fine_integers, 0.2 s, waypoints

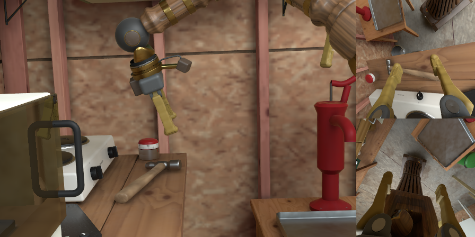R 365 24 289, 0 0 -100, 0 -100 0, 100. L 464 444 176, 8 -39 -92, -90 37 -24, 66. Camera -507 859 337, 90 -41 -15, -42 -91 -4
36460,2436,28878,31390,-8,-6,10000,46425,44433,17561,15842,-24770,5761,6600

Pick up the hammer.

36469,2517,28963,31392,-6,-6,10000,52994,43706,15166,21469,-18506,7833,6600
